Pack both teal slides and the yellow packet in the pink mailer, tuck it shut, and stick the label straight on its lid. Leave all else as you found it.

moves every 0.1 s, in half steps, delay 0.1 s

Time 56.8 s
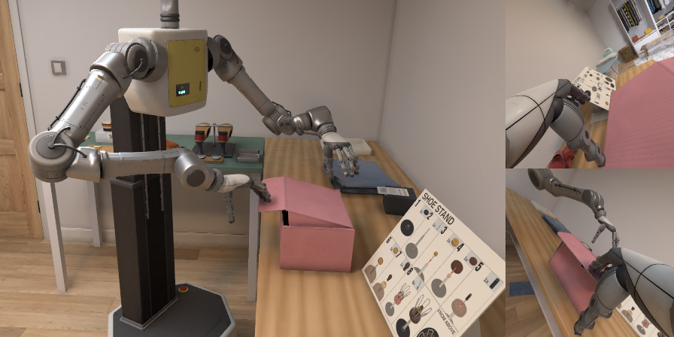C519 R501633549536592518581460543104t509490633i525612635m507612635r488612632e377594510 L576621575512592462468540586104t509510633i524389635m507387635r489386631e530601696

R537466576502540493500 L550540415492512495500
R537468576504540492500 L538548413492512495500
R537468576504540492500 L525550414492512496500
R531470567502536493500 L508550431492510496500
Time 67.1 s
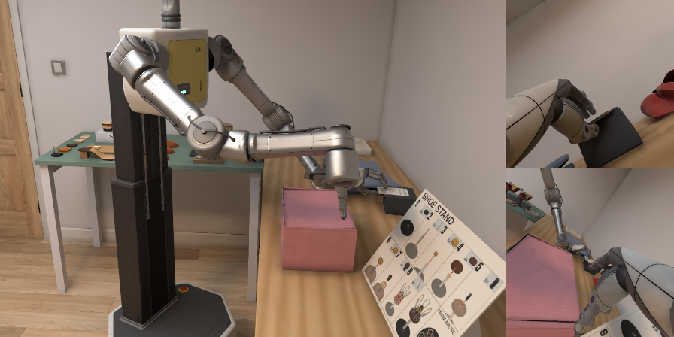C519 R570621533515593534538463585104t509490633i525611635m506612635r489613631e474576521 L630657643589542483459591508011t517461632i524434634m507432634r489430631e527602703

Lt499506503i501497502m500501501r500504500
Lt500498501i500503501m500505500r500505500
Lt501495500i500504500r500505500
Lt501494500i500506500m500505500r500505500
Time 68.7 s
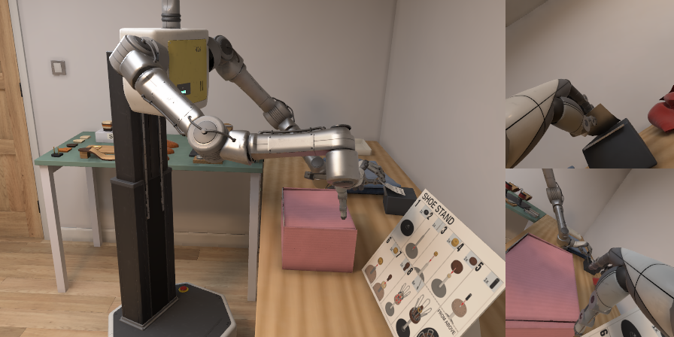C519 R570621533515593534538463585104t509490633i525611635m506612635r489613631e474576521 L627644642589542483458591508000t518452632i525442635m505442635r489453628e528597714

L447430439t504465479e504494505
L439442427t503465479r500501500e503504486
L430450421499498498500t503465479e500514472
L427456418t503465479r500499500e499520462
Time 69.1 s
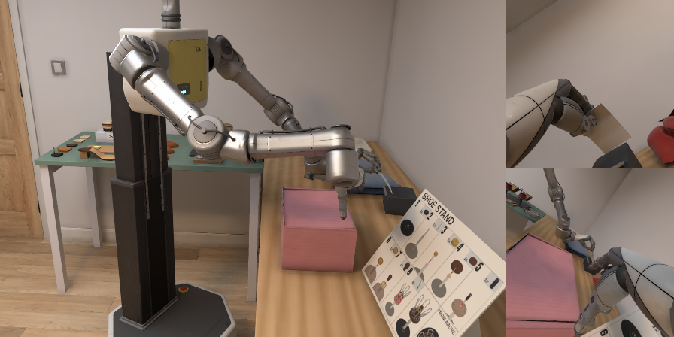C519 R570621533515593534538463585104t509490633i525611635m506612635r489613631e474576521 L616631628589542484458591508000t518452632i525442635m507442635r489453629e529597714

L426464417t503465479e496524455
L426466417500498500500t503465479e493526447
L427466418t503465479m499515492r500501500e492526439
L425466419500496500500t503465479e490526433
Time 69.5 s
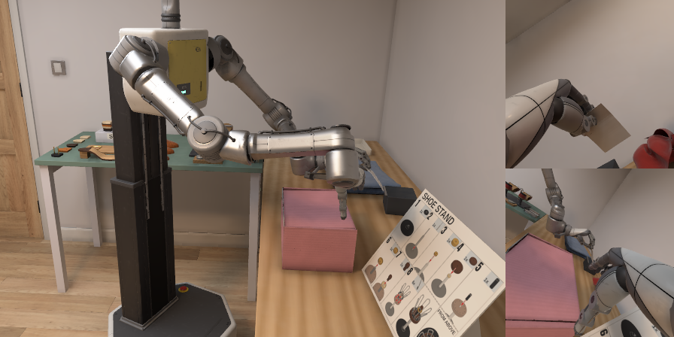C519 R570621533515593534538463585104t509490633i525611635m506612635r489613631e474576521 L600623611589543485458591507000t518452632i525442635m507442635r489452629e527602704

R496498501 L424464422499494498500t503465479e485528426
L422464422499492498500t503465480e483528421
L420470423500492500500t503465480r500499501e477528417
L416476424500492500500t503465480e471526411
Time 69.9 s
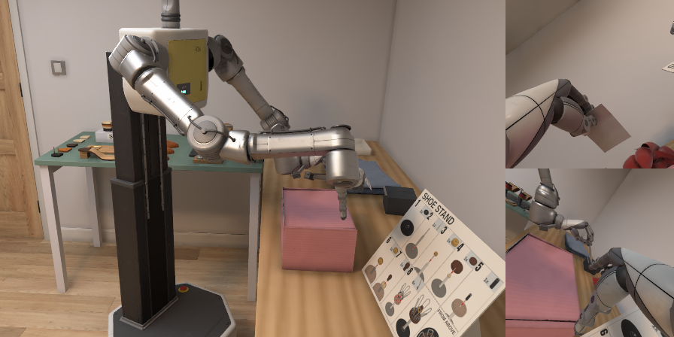C519 R570621533515593534538463585104t509490633i525611635m506612635r489613631e474576521 L584616594590542490458591505000t518452632i525443635m510442635r489453629e523608688

L414488425500492500500t503465479r500498501e464524409
L416496423500494500500t503465479r500498501e461520406
L416502424500496500500t503465480m496515491e458516409
L417504426499496498500t503465480r500499500e454510410
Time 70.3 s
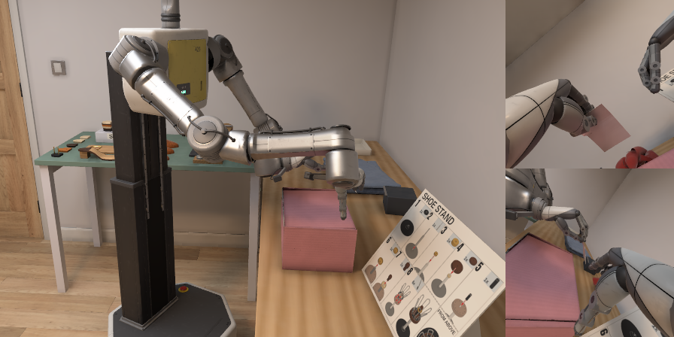C519 R569621532515593534538463585104t509490633i525611635m506612635r489613631e474576521 L566614577590542494458591503000t518452632i525443635m510442635r489450630e514613669

L427504435t503465480m495516491e457506420
L443504449500498500500t503465480i495524487e466502436
L465502470t503465480r500502499
L486500490t503465480r500503498
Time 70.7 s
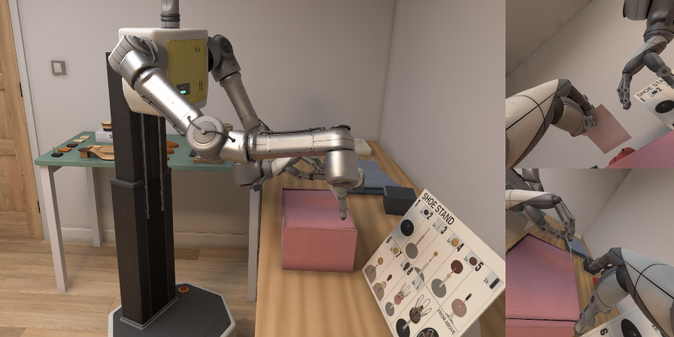C519 R569621532515593534538463585104t509490633i525611635m506612635r489613631e474576521 L552615564591542497458591502000t518452633i525443635m510442635r489450630e506614655

Lt503465480
Lt503465480m495516490
Lt503465480
Lt503465480
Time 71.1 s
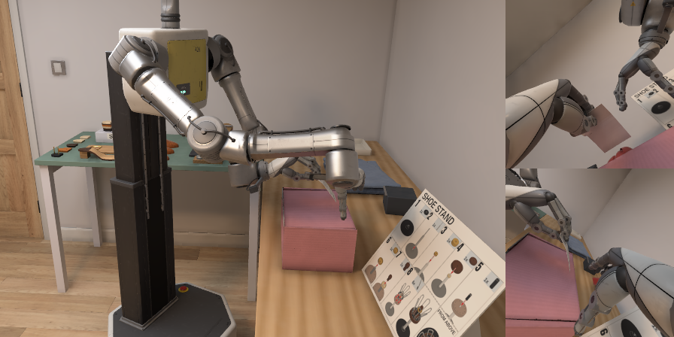C519 R570621533515593534538463585104t509490633i525611635m506612635r489613631e474576521 L551615563591542497458591502000t518452633i525443635m510442635r489453628e506614655

Lt503465480
L500498504t503465480
L500498506t503465480m496517490
Lt503466480
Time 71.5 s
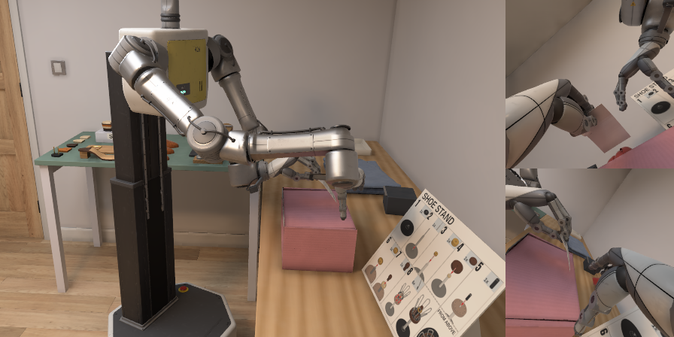C519 R569621532515593534538463585104t509490633i525611635m506612635r489613631e474576521 L551615563591542496458591502000t518452633i525443635m509442635r489453628e506614656

Lt503466480
Lt503466480m498516490
L501504502t503466480
L506520500502496499500t503466480
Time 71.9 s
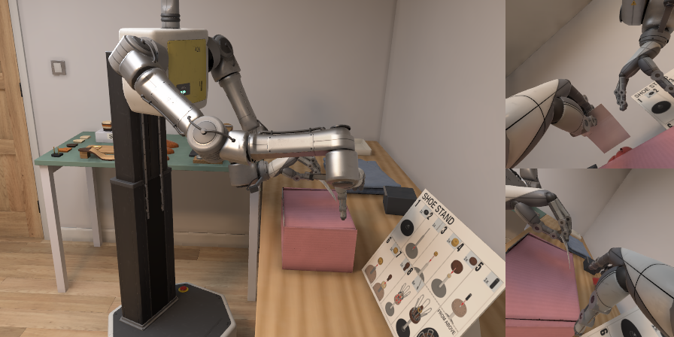C519 R569621532515593534538463585104t509490633i525611635m506612635r489613631e474576521 L552615564591542496458591502000t518452633i524443635m507442635r489453628e506614656

R498498511 L508532499504494500500t503466480
R498502539 L504534499t503466481
R498504569 L498530501t503466481m498517490
R498506597 L493526503501500502500t503466481
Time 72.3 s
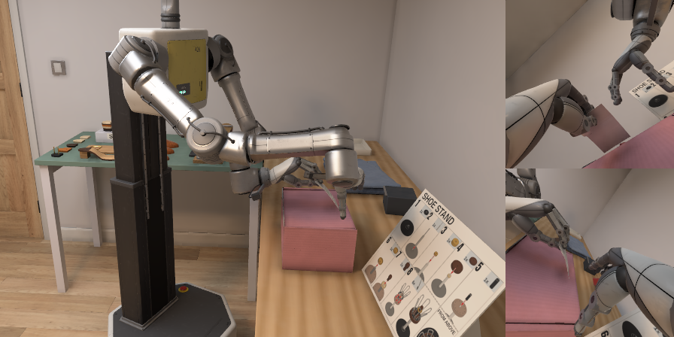C519 R569622537515593534538463585104t509490633i525611635m506612635r489613631e471581523 L553622563591542500458591503000t518452633i524443635m508442635r489453628e504615653

R497508612 L487522505500500504500t502466481
R496510617 L482520504500500506500t502466481m501515492e492502495
R499512611 L482522504501500508500t502466481m502514492e492502496
R500514596 L482522503499500509500t502466481e489504498
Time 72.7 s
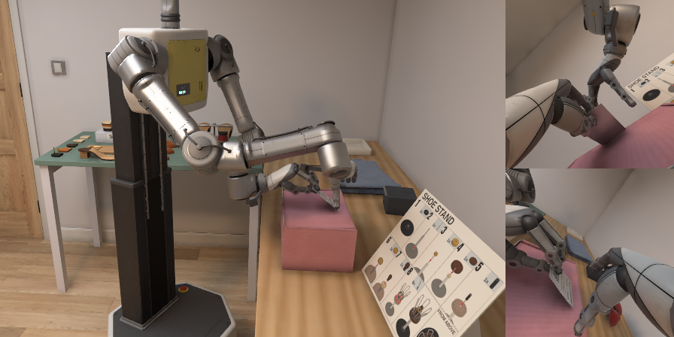C519 R569624560515593534538463585104t509490633i525611635m506612635r489613631e468591530 L550628563589545500455589503000t518452633i524443635m504443635r489453628e501616653

R496518576 L482522503500500511500t502466481m501515491e486504497
R495522549 L482520503502500510500t501466481
R493528528 L484516502501500508500t501466481
R494532513 L490508502500500506500t501466481
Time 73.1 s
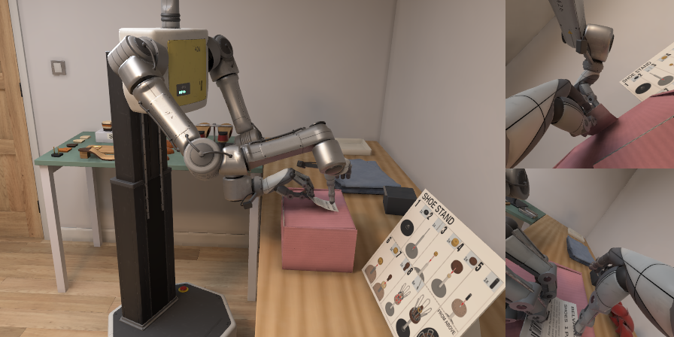C519 R569629574515593534538463585104t509490633i525611635m506612635r489613631e467595535 L546633564586551500449586504000t518452633i524443635m507443635r489453628e498617653

R495530508 Lt501466481m498516490
R496516506 Lt501466481
Lt501466481
Lt501466481
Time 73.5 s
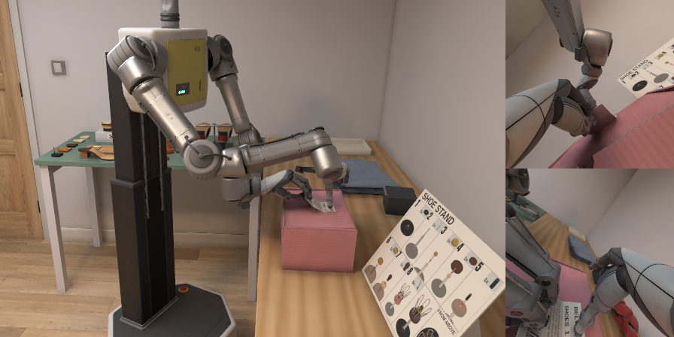C519 R568633576515593533538464585104t509489632i525611635m506612635r489613631e467596536 L545634564585553500447585504000t518453633i524443635m508443635r489453628e498617653

Rt500502501 Lt501466481
Lt500477489i497516492m498511493
R490510502 Lt500494498i499504499m499503499
R484512502t500503500 Lt500501500i500499500m500499500
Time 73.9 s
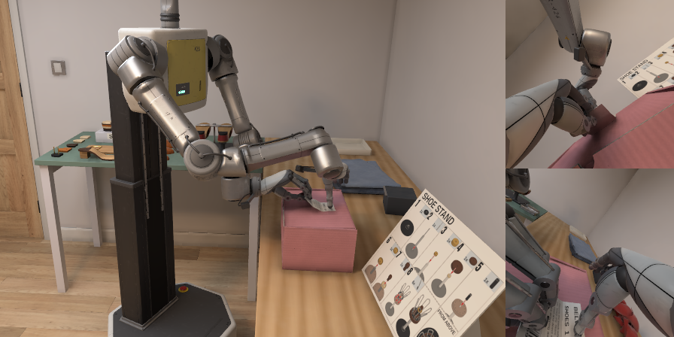C519 R568633575515594532538465586104t509489633i525611635m506612635r489613631e467596536 L545634563585553500447585504000t518453633i525442635m508442635r489453628e498617653

R480512503 Lr500499500
R478512504 Lt500501500i500499500m500499500r500498500
R478514504t500501500 Lt500501500
R480512503 Lt499504500i500497500m500497500r500496500
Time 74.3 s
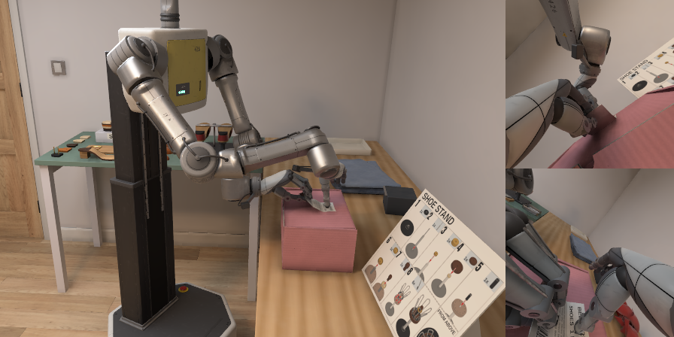C519 R565633576515594531537465586104t509492633i525611635m506612635r489613631e464598535 L545634563585553500447585504000t518454633i525441636m508440636r489452628e498617653

Lt498510500i500493499m500493499r500490501
Rt500498500 Lt497516501i500490500m499490500r500486502
Lt497516501
Rt500497499 Lt498513501r500488502
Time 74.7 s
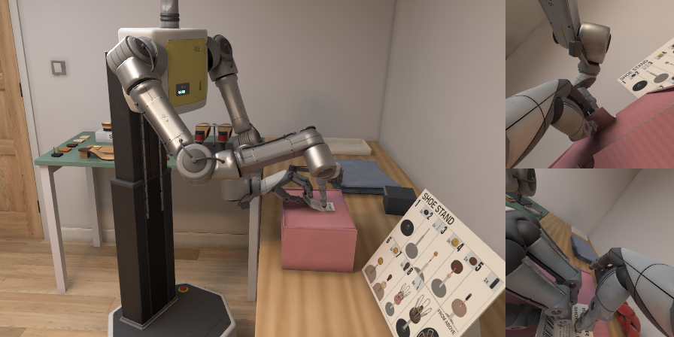C519 R563633576515594532538465586103t509493633i525611635m506612635r489613631e463599534 L545634563585553500447585504017t516466633i524433635m507433635r489440630e498617653

Rt499496499 Lt499508500r500492501
Lr500494501
Lt500501501
L497500503t500499501
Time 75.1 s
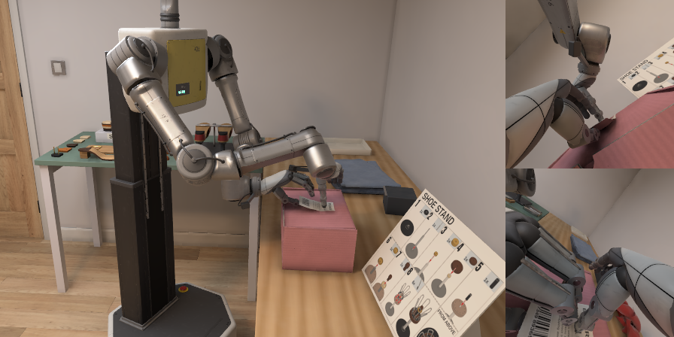C519 R564633576515594532538465586103t509492633i525611635m506612635r489613631e463599534 L545634563585553500447585503028t514475634i524430636m507430636r489430631e498617653

Rt499496498 L493498503t500498501
L488498502t500497500
L486498503t500497500
Rt500498499 L482496503
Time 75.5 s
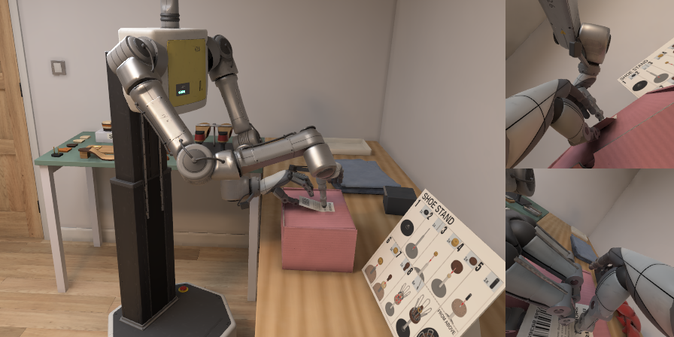C519 R564633576515594532538465586104t509491632i525611635m506612635r489613631e463599534 L545634564585553500447585503025t515472635i524430636m507430636r489430631e497617653

Rt500500501 L475494503t500498500
Rt500502501 L468494501
Rt501504501 L464494501
Rt501503500 L463494499t500499499e493502494
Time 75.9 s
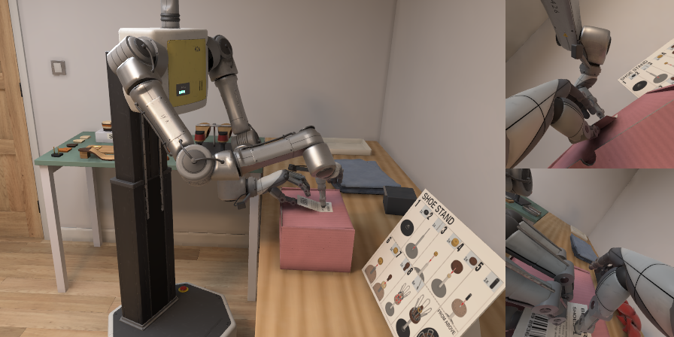C519 R563633576514594532539465585104t509491633i525611635m506612635r489613631e462599534 L541634564585553501447585504023t515469635i524430636m507430636r489430631e495618654

L463494499e503496490
L474494499e504496492
Lt500499499
hold
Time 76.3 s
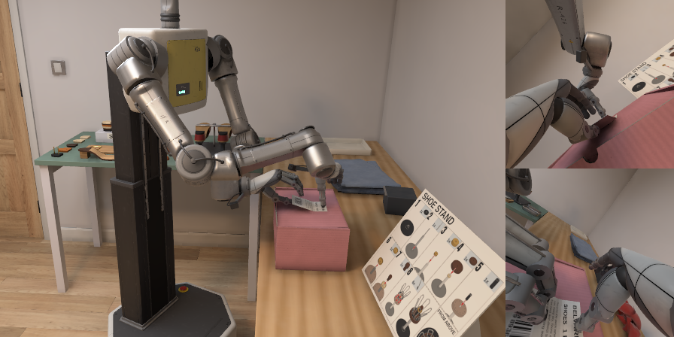C519 R563633576514594531540466585102t509493633i525611635m506612635r489613631e462599534 L537634564585552501448585504022t515469635i524430636m507430636r489430631e496618653

hold
hold
hold
L504500500
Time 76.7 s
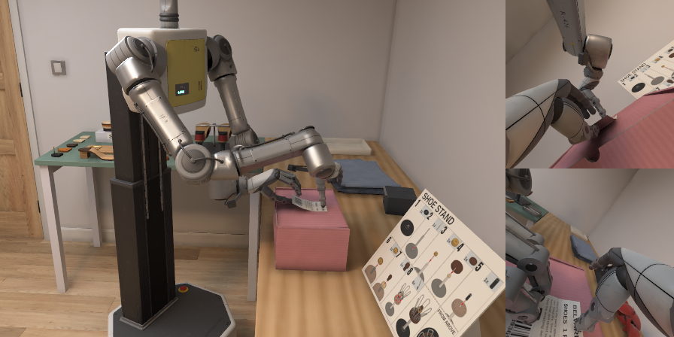C519 R563633576515594532539465585101t509494633i525611635m506612635r489613631e462599534 L535633564585553500447585504021t516468634i524430636m507430636r489430631e495618653

L505502502
hold
L503500501
hold
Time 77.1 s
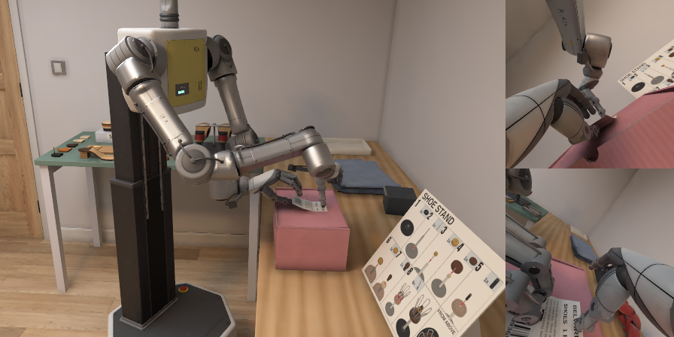C519 R563633576514594532539465585102t509494633i525611635m506612635r489613631e462599534 L536634564585553500447585504021t516468634i524430636m507430636r489430631e495618653

L501498502
hold
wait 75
L494500502
L486500503
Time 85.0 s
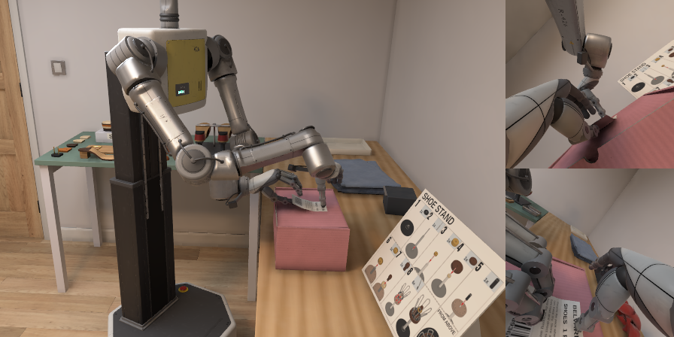C519 R563633576514594532539465585102t509494633i525611635m506612635r489613631e462599534 L536633564585553500447585504021t516468634i524430636m507430636r489430631e495618653

L479500501e498498494
L479500501e505494492
L488500502e504496494
Le501500497
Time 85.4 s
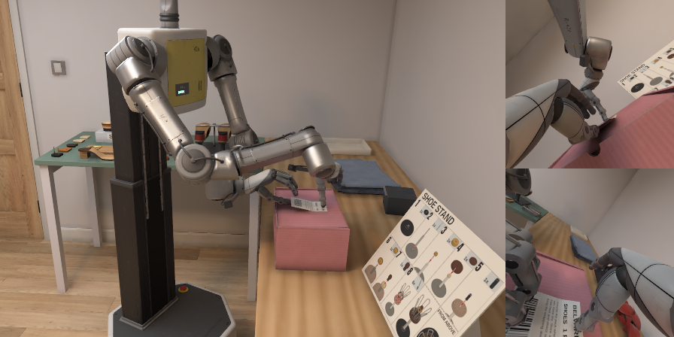C519 R563633576514594532539465585102t509494633i525611635m506612635r489613631e462599534 L532633564585553500447585504021t516468634i524430636m507430636r489430631e495618652

L499500503
hold
hold
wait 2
L499500503
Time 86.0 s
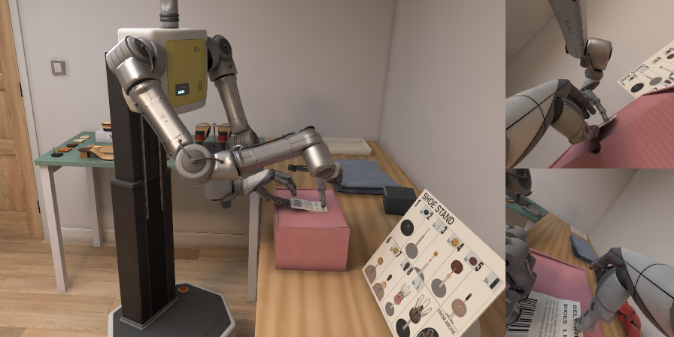C519 R563633576514594532539465585101t509494633i525611635m506612635r489613631e462599534 L531634564585553500447585504021t516468634i524430636m507430636r489430631e495618652

hold
hold
hold
hold
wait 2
